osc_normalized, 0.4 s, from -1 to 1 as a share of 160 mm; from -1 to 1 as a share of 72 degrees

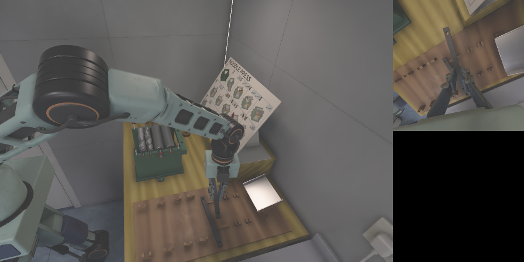R 611 -26 93, 0 0 -100, 97 -23 0, 13. Base. Camera 406 -412 700, 24 75 -62, 96 -27 4

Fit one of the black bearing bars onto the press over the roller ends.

[-0.333, 0.379, 0.295, -0.001, -0.001, -0.307, 1.00, 0.000, 0.000, 0.000]
